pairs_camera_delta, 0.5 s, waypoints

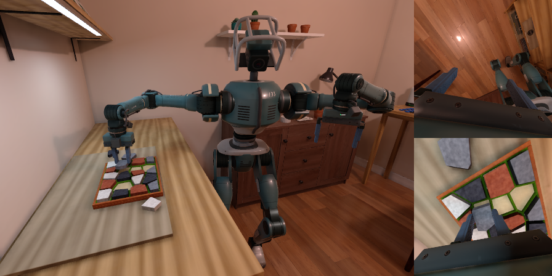R -359 95 857, 0 93 36, 100 -2 4, 40. L 469 13 735, 1 93 36, -90 -15 41, 110. Base. Camera 462, -1 -93 -36

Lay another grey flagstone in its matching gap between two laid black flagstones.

R: position x=-1 y=+14 z=+4 rotation rx=+0.0 ry=-0.5 rz=-0.2 grip=-8 | L: position x=+0 y=+0 z=+0 | base forward=+0 left=+0 turn_left=+0.0
